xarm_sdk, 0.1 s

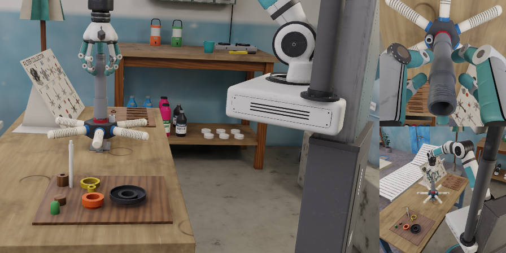R 650 111 253, 0 0 -100, 97 -23 0, 51, tips 0 -33 147, 32 -10 147, 20 27 146, -20 27 146, -31 -11 146. Base. Camera -267 1235 482, 44 -85 -27, -88 -47 6
arm.set_servo_cartesian([650.1, 111.0, 252.7, 179.9, 0.1, 76.5])
arm.set_gripper_position(275)
arm.move_thumb(0.0, -33.4, 146.7)
arm.move_index(31.5, -10.4, 146.7)
arm.move_middle(19.5, 26.9, 146.3)
arm.move_ring(-20.1, 27.4, 146.3)
arm.move_little(-31.3, -10.6, 146.4)
base.move(0.0, 0.0, 0.0)

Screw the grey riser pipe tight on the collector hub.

arm.set_servo_cartesian([650.1, 111.0, 252.6, 180.0, 0.1, 103.0])
arm.set_gripper_position(274)
arm.move_thumb(0.0, -33.3, 146.7)
arm.move_index(31.2, -10.4, 146.7)
arm.move_middle(19.4, 26.8, 146.3)
arm.move_ring(-20.5, 28.2, 146.3)
arm.move_little(-31.6, -10.8, 146.5)
base.move(0.1, -0.1, 0.0)
